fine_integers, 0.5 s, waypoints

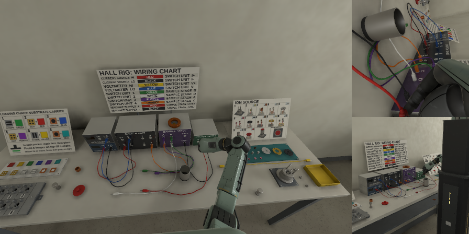R 243 611 102, -3 64 -77, -100 1 4, 0, tips 19 42 149, 22 68 151, 8 54 76, -13 52 67. Base. Head 86 42. Camera 36 84 840, 5 74 -67, 100 -7 0
24293,61139,10229,-18129,18507,6957,0,1923,4236,14856,2200,6826,15073,850,5403,7568,-1340,5206,6733,0,0,0,14995,7318

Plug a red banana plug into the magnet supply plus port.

23328,65269,5572,-18218,18419,6978,0,2375,6147,14242,2459,5086,14455,846,5356,7613,-1338,5211,6726,-1,-1,0,14986,7321
